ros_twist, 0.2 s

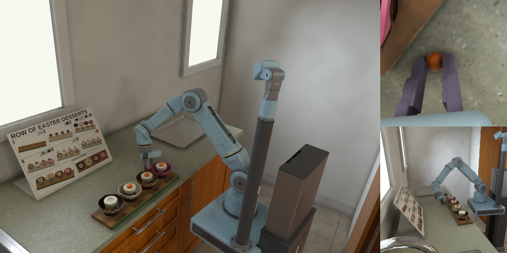R 521 162 19, -30 17 -94, 49 87 0, 20. Base. Camera -422 1034 884, 56 -71 -43, -76 -64 7

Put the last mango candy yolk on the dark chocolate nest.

twist: {linear: {x: 0.000, y: 0.000, z: 0.030}, angular: {x: 0.00, y: 0.00, z: 0.00}}
gripper: {position: 0.020}
cmd_vel: {linear: {x: 0.000, y: 0.000}, angular: {z: 0.00}}
